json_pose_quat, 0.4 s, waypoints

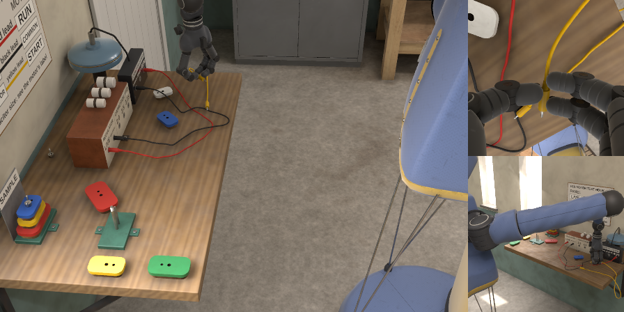R 810 -295 64, -1 1 -100, -51 -86 0, 3, tips 0 -15 159, 15 9 161, -15 11 160. Base. Camera 232 1197 1057, 23 -73 -64, -96 -27 -4
{"arm": {"position": [0.810, -0.295, 0.064], "rotation": [0.001, -0.964, 0.266, 0.008], "gripper": 0.003, "thumb": [0.000, -0.015, 0.159], "index": [0.015, 0.009, 0.161], "middle": [-0.015, 0.011, 0.160]}, "base": [0.000, 0.000, 0.000]}

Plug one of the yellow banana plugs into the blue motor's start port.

{"arm": {"position": [0.828, -0.293, 0.077], "rotation": [0.002, -0.810, 0.586, 0.010], "gripper": 0.000, "thumb": [0.000, -0.011, 0.156], "index": [0.015, 0.006, 0.158], "middle": [-0.015, 0.008, 0.158]}}
